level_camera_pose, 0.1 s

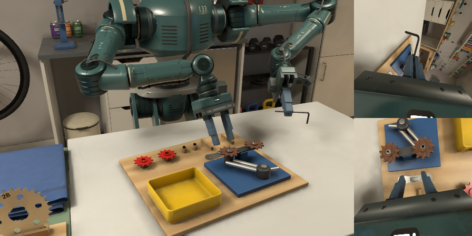R 123 408 771, 27 87 -42, -84 0 -55, 41. L 308 345 814, -8 49 -87, -4 -87 -49, 3. Base. Camera 1271, 0 41 91, 100 1 0
R531602443527587458416500445041 L577586453492549413496413451003 B500500500

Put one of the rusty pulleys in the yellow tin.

R530597441535587465429500429060 L577586453492549413496413451000
